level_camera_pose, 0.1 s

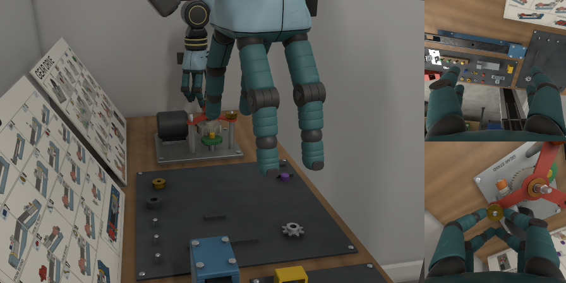R -45 327 1069, 0 100 -1, -33 -1 -94, 22, tips 19 -19 130, 19 19 130, -19 7 126, -19 -7 127. L 36 130 338, 0 100 0, -31 0 95, 112, tips 19 66 131, 19 -66 131, -19 -66 131, -19 66 131. Base. Camera 1286, -1 39 92, 100 2 0
R489582517500600499467499406022t500500500i500500500m500500500r500500500 L509533335500600500469500595112t500500500i500500500m500500500r500500500 B500500500

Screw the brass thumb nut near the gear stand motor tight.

R490582519500600500418500442007t500510497i500484494m500498499r500502499
